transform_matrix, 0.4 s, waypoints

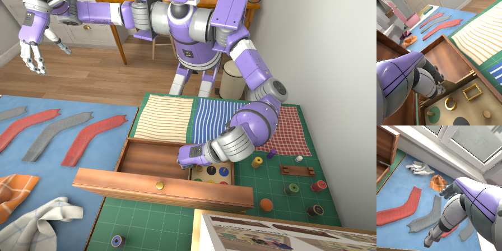R 497 -295 1038, 0 0 -100, 100 0 0, 96, tips 15 -12 123, 21 106 124, 4 106 125, -13 107 122. L 588 220 821, 0 -4 -100, -24 97 -4, 0, tips 15 -39 124, 24 -53 125, 7 -53 125, -10 -43 56. Base. Camera 818 304 1379, -55 -21 -81, -36 93 0
right matrix: 0.000 1.000 0.000 0.497 1.000 0.000 0.000 -0.295 0.000 0.000 -1.000 1.038; gripper: 0.096; thumb: 0.015 -0.012 0.123; index: 0.021 0.106 0.124; middle: 0.004 0.106 0.125; ring: -0.013 0.107 0.122
left matrix: -0.972 -0.237 0.004 0.588 -0.236 0.971 -0.042 0.220 0.006 -0.042 -0.999 0.821; gripper: 0.000; thumb: 0.015 -0.039 0.124; index: 0.024 -0.053 0.125; middle: 0.007 -0.053 0.125; ring: -0.010 -0.043 0.056
base: 0.000 0.000 0.000

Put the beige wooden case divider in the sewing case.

right matrix: 0.000 1.000 0.002 0.497 1.000 0.000 -0.001 -0.295 -0.001 0.002 -1.000 1.038
left matrix: -0.972 -0.236 0.004 0.588 -0.236 0.971 -0.043 0.220 0.006 -0.042 -0.999 0.819; thumb: 0.018 -0.056 0.117; index: 0.022 -0.044 0.122; middle: 0.005 -0.044 0.120
